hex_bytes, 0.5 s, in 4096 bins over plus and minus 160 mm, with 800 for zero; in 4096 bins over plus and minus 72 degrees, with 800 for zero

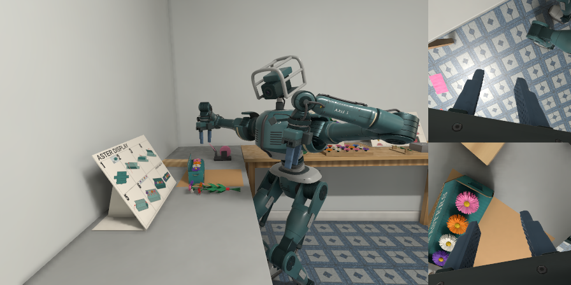R -62 238 1293, -2 100 0, 72 2 70, 53. L 254 213 693, -10 99 11, 69 -1 72, 40. Base. Camera 416, -1 19 98, 100 4 0

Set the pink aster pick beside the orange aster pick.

7FA95075C800800800852800800800800800800A1C800800800
